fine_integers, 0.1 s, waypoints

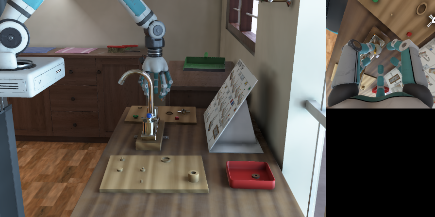R 523 229 956, 1 1 -100, 96 -26 1, 56, tips 0 -35 147, 35 -11 147, 21 29 147, -22 31 146, -35 -11 147. Base. Camera 678 -1242 1352, -8 95 -30, 100 8 0
52320,22887,95554,24970,19043,159,5631,0,-3500,14687,3505,-1129,14669,2114,2869,14679,-2226,3058,14640,-3474,-1124,14671,0,0,0

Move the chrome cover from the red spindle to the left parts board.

51472,21256,90592,24935,19126,84,5570,0,-3510,14685,3358,-1079,14670,2110,2860,14731,-2121,2895,14639,-3414,-1101,14672,13,-24,4
